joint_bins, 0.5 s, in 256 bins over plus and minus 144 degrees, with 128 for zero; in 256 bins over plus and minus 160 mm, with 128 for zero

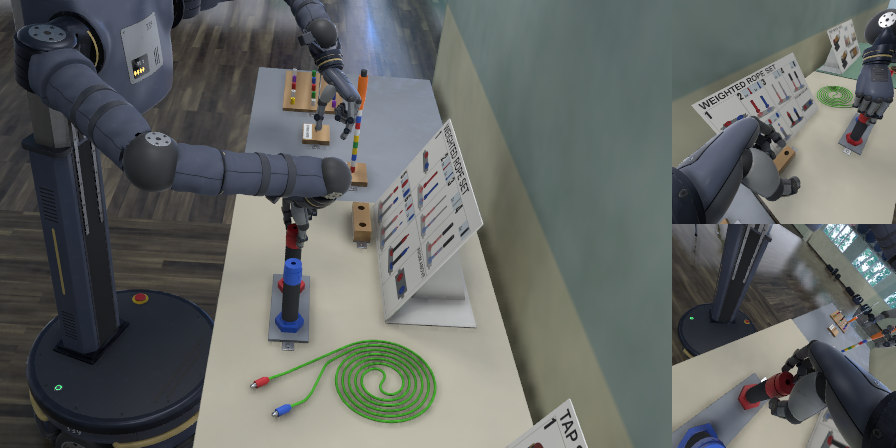R joints 80 28 -95 70 123 -82 -99, 517 -106 152, 0 1 -100, -71 70 1, 26, tips 15 18 124, 15 76 125, 6 43 74, -10 40 66, -22 39 60. L joints 83 72 -94 123 71 -38 58, 482 181 243, -8 -47 -88, -99 17 -1, 32, tips 14 -14 124, 15 -79 126, 6 -43 74, -10 -40 66, -22 -39 60. Torso joints 725. Base. Camera 930 -1209 1024, -23 78 -58, 93 34 9

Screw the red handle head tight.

130 115 124 119 118 108 91 53 128 131 128 128 125 128 128 128 128 128 128 128 128 128 128 128 128 128 128 128 128 128 84 128 128 128 128 128 128 128 128 128 128 128 128 128 128 128 127 128 128 128
